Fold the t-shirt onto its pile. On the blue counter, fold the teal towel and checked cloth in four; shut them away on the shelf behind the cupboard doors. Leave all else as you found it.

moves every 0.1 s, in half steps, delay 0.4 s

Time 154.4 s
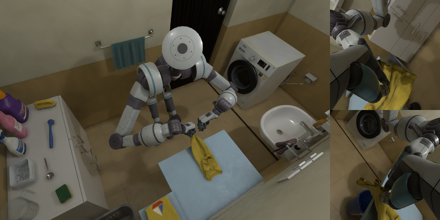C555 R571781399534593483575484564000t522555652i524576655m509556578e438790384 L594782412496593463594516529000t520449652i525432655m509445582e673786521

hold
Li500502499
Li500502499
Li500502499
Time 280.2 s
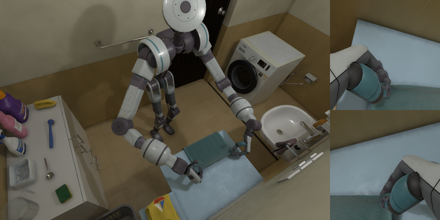C555 R587797337556562555533544416000t518545653i526564654m506563656e449747392 L654798374424562482447456572000t524452653i530431653m507437653e647761513

L506504498t499489495i499504498m500497499
L507504495t498506499i499492500m499487500
L509502495t497515501i499486501m500483501
L509500496t498517501i500486501m500483501
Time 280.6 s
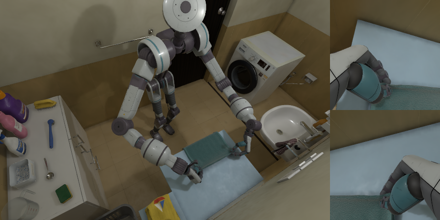C555 R587797337556562555533544416000t518545653i526564654m506563656e449747392 L654798374424562482447456572000t524452653i530431653m506437653e647761513

L508498499m500490501
L508498499t500504500i500497500
L512494498m500500501
L515484501i500501500
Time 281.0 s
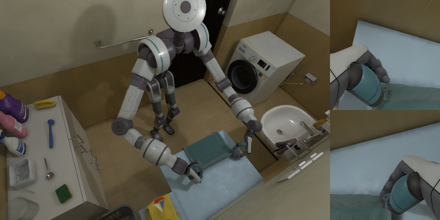C555 R587797337556562555533544416000t518545653i526564654m506563656e449747392 L655799373424562482447456572018t522460653i530422654m506423654e647760512

L521470505m500501500
L531452509499502498500
L537444512501504497500
L525462510
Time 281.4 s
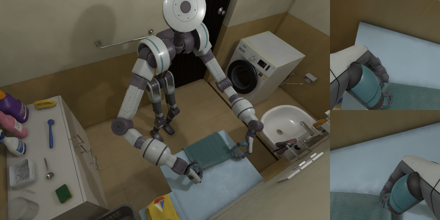C555 R587797337556562555533544416000t518545653i526564654m506563656e449747392 L658798372424562482447456572031t522468653i530416654m506416655e648759511

L510486505
L500502500500500500500
hold
hold
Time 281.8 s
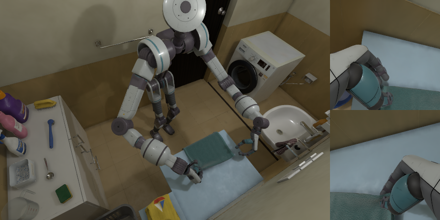C555 R587796337557562555533544416000t518545653i526564654m506563656e449747392 L664788375424563483447456573030t522468653i530417654m506417654e652756511

L498486505499510492500t500503500i500496500m500496500
L495474510498520484500t500507500i500493500m500492500e522478502
L492472512498524477500t500509500i500491500m500490500
L485486512500524477500i500493500
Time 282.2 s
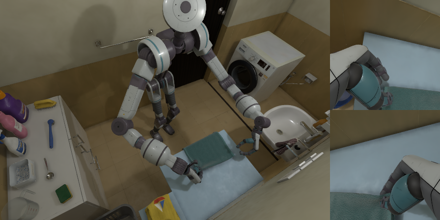C555 R587797337556562555533544416000t518545653i526564654m506563656e449747392 L664788375424563483447456573030t522468653i530417654m506417654e653755511

L480492510500526478500
L479490508499526479500
L479490508499526479500
L479490508499524479500
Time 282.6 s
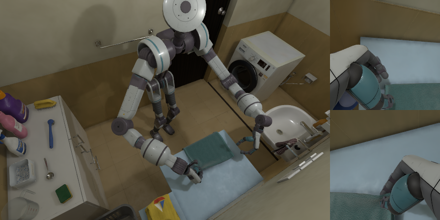C555 R587797337556562555533544416000t518545653i526564654m506563656e449746392 L663784377431572492452463580045t521475653i530409654m506409654e656752512

L479488508499524479500
L480490510499524479500
L478492510500524478500
L478492510501524480500
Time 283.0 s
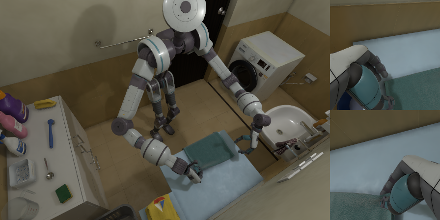C555 R587797337556562555533544416000t518545653i526564654m506563656e449747392 L659783379442582503463470588050t521477653i530407654m506407654e658749512

L478490509499526481500
L480490510499526479500
L478492510499524479500
L478492510499524479500
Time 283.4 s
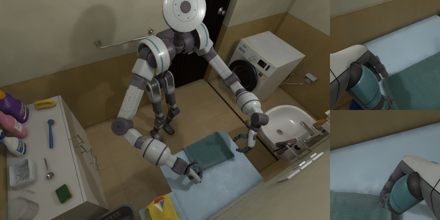C555 R587797337556562555533544416000t518545653i526564654m506563656e449747392 L656781381457590511474476593050t521477653i530407654m506407654e660747512

L478492510499524479500
L478490510499524479500
L479492512499524479500
L479492512499526479500
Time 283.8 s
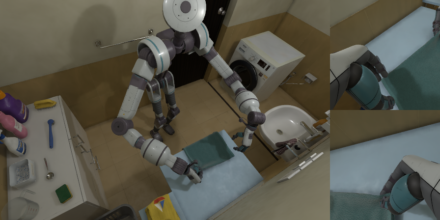C555 R587797337556562555533544416000t518545653i526564654m506563656e449747392 L652780384473595516487480597050t521477653i530407654m506407654e661745512

L477494513500526478500
L475494512501524480500
L470496511501524480500
L469498509499526481500
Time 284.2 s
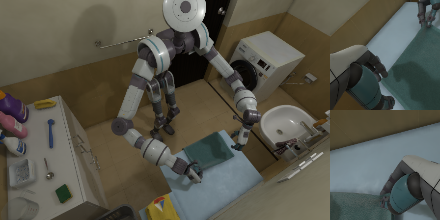C555 R587797337556562555533544416000t518545653i526564654m506563656e449747392 L648778386491598518501482598050t521477653i530407654m506407654e663743512

L466500511499528481500
L466502513500526483500
L464502513502526482500
L464502513502526482500
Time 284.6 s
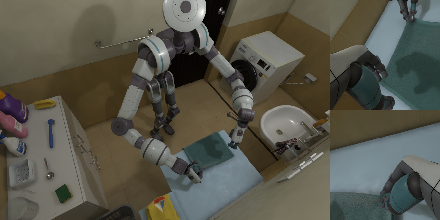C555 R587797337556562555533544416000t518545653i526564654m506563656e449747392 L644777388510598519516480597050t521477653i530407654m506407654e664741512

L464500512500526483500
L464502512500526483500
L466502513501528480500
L464502513501528480500e505486492
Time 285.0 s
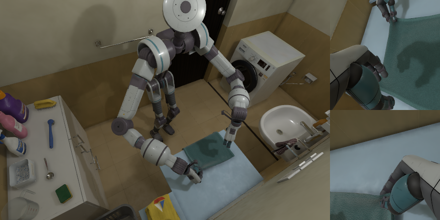C555 R587797337556562555533544416000t518545653i526564654m506563656e449747392 L637777391526595515531477592050t521477653i530407654m506407654e665740511

L464502513500526483500
L464504513500526483500
L466504513502526482500
L466502513502526482500
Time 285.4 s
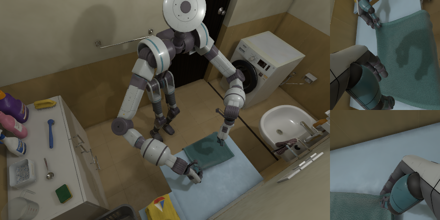C555 R587797337556562555533544416000t518545653i526564654m506563656e449747392 L631777393541591509545471584050t521477653i530407654m506407654e665739510

L466502513502526482500
L467504515500526483500
L479502508500516489500
hold
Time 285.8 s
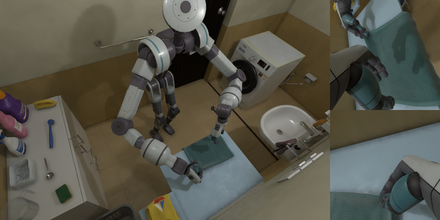C555 R587797337556562555533544416000t518545653i526564654m506563656e449747392 L624778395554584500556464575050t521477653i530407654m506407654e666737509

L500500500
hold
L498500501500502500500
L487500505500512494500
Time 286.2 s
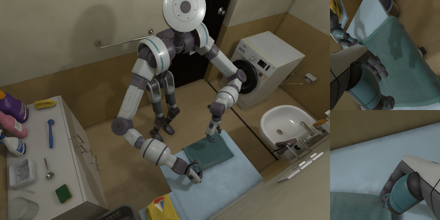C555 R587797337556562555533544416000t518545653i526564654m506563656e449747392 L619778397561579492562458566050t521477653i530407654m506407654e666736507

L475502512501520485500
L467504515499526481500
L464504513499526481500
L467504515502526482500
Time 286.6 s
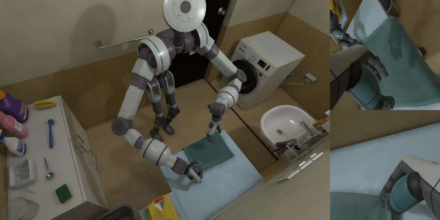C555 R587797337556562555533544416000t518545653i526564654m506563656e449747392 L619778397561578492563458565050t521477653i530407654m506407654e666736507

L467504515502526482500
L469506514502526482500
L469506514499528481500
L469508514499528481500
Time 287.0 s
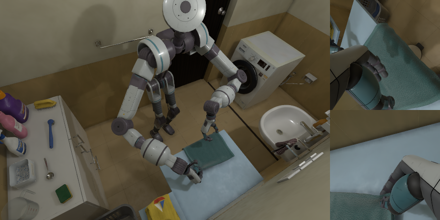C555 R587797337556562555533544416000t518545653i526564654m506563656e449747392 L612778399569570480567449554050t521477653i530407654m506407654e666735506

L468512512500526483500
L467514510502526482500
L469514509500526483500
L469514509499528481500
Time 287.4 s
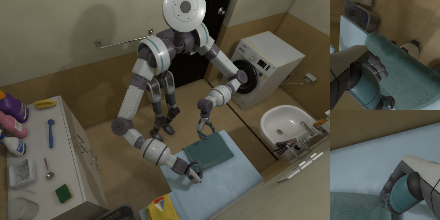C555 R587797337556562555533544416000t518545653i526564654m506563656e449747392 L606779401572560466569440540050t521477653i530407654m506407654e665734503

L470516511500528483500e498490484
L470516511500526483500
L469514509500526483500
L469514509500528483500
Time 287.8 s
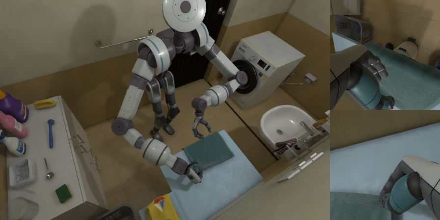C555 R587797337556562555533544416000t518545653i526564654m506563656e449747392 L599781402572551453567431527050t521477653i530407654m506407654e665733501

L469514509500528483500
L472516511499526481500
L472516511501526480500
L471516509502526482500
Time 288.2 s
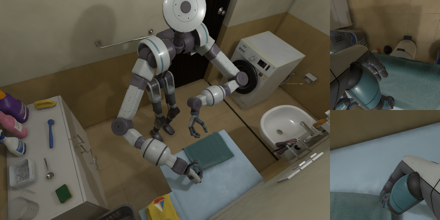C555 R587797337556562555533544416000t518545653i526564654m506563656e449747392 L593784404567542439561422515050t521477653i530407654m506407654e664732498

L471514509500526483500
L471514509500528483500
L472514511500528483500
L471514509500528483500
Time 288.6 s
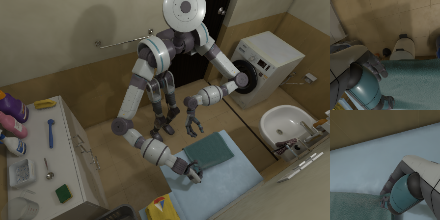C555 R587797337556562555533544416000t518545653i526564654m506563656e449747392 L586787405560533427552414504050t521477653i530407654m506407654e663731494

L471516509499526481500
L473514508499526481500
L475516507500526483500
L475524503500528483500e491484476
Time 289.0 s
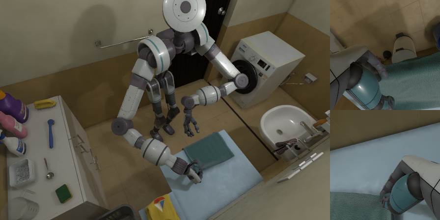C555 R587797337556562555533544416000t518545653i526564654m506563656e449747392 L580789406548526416540409495050t521477653i530407654m506407654e662729491

L478536498500528483500
L479546491499526481500
L482556486499526481500
L483558483498526484500
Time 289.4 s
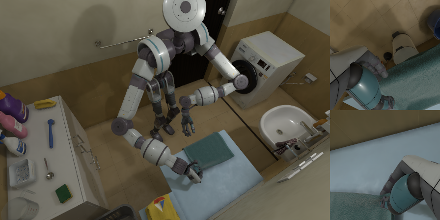C555 R587797337556562555533544416000t518545653i526564654m506563656e449747392 L574792407534520408526404489050t521477653i530407654m506407654e660728487

L487554483499524485500
L491544486500520489500
L494532489501514491500
L496518495500508496500
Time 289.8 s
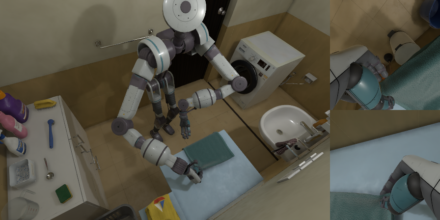C555 R587797337556562555533544416000t518545653i526564654m506563656e449747392 L569802405519516403511402486050t521477653i530407654m506407654e657727482

hold
hold
hold
L498504494493496498500t500504500i500497500m500497500
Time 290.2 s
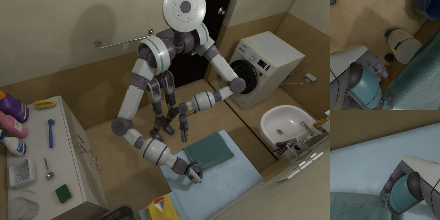C555 R587797337556562555533544416000t518545653i526564654m506563656e449747392 L566810402508514401501401486050t521477653i530407654m506407654e654728479

L495508491489492498500t500507500i500493500m500493500e483544517
L490512491484490497500t500510500i500490500m500490500e478560527
L495510491484490497500t500511500i500489500m500489500e479560529
L492510490484490497500e478556526
L494510489484490497500t500505500e476556526
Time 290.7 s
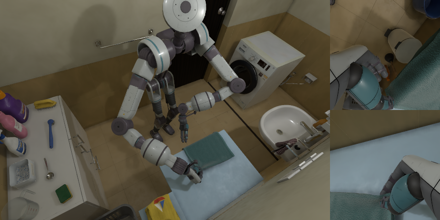C555 R587797337556562555533544416000t518545653i526564654m506563656e449747392 L566811402508512401501401488051t521477653i530406654m506406654e653729479

L492508490482492498500e474552527
L493510492484492497500e472550528
L492510490484490497500e469550525
L494510489485490499500e469548525
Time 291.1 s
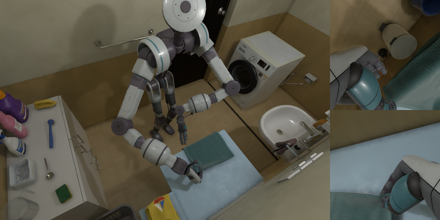C555 R587797337556562555533544416000t518545653i526564654m506563656e449747392 L565813400515502401499400498074t521489653i530394654m506394655e649741484

L500508483e479538525
L505506474e490518514
L511502468499500498500e497502497
L509502469e498494488
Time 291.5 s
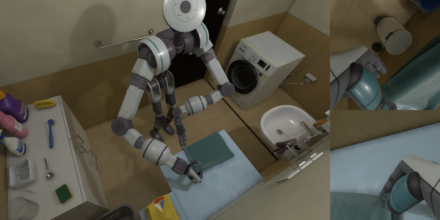C555 R587797337556562555533544416000t518545653i526564654m506563656e449746392 L564814397521490403497400509077t521491653i530393654m506393655e643751489

L509504469e499492487
L509500469
L509494477
L506484487
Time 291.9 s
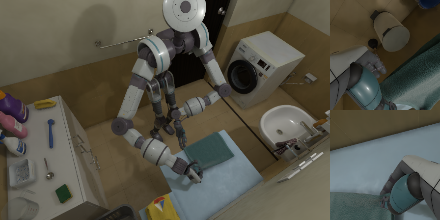C555 R587796337557562554533544416000t518545653i526564654m506563656e449746392 L565815393524486404496401513077t521491653i530393654m506393655e640756492

L505480490
L507480489
L507480489
L505480492
